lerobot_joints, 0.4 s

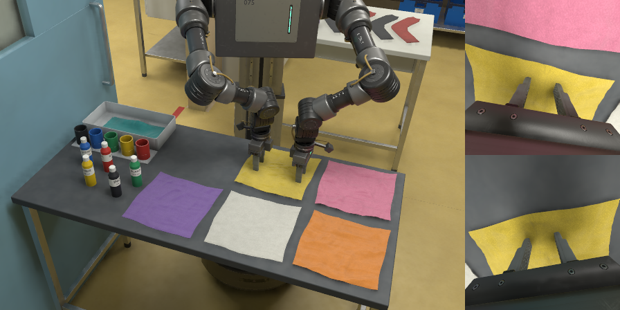R joints 72 -6 -123 103 -64 -24 130, 310 -13 13, 0 0 -100, -93 38 0, 44. L joints 76 14 -126 107 -55 -24 68, 372 137 13, 0 0 -100, 93 -38 0, 45. Torso joints 867. Base. Camera 1744 -104 1142, -80 0 -61, -1 100 1
{"right_j1.pos": 71.6, "right_j2.pos": -5.8, "right_j3.pos": -122.8, "right_j4.pos": 102.8, "right_j5.pos": -63.6, "right_j6.pos": -24.4, "right_j7.pos": 130.3, "right_grip.pos": 40, "left_j1.pos": 76.1, "left_j2.pos": 14.0, "left_j3.pos": -125.9, "left_j4.pos": 107.0, "left_j5.pos": -55.4, "left_j6.pos": -23.7, "left_j7.pos": 67.8, "left_grip.pos": 40, "t1.pos": 867.3, "forward.pos": 0.0, "left.pos": 0.0, "turn_left.pos": 0.0}

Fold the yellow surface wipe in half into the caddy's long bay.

{"right_j1.pos": 71.5, "right_j2.pos": -5.8, "right_j3.pos": -122.8, "right_j4.pos": 102.2, "right_j5.pos": -63.4, "right_j6.pos": -24.2, "right_j7.pos": 129.8, "right_grip.pos": 32, "left_j1.pos": 76.0, "left_j2.pos": 14.0, "left_j3.pos": -125.9, "left_j4.pos": 106.8, "left_j5.pos": -55.3, "left_j6.pos": -23.8, "left_j7.pos": 67.6, "left_grip.pos": 32, "t1.pos": 866.9, "forward.pos": 0.0, "left.pos": 0.0, "turn_left.pos": 0.0}
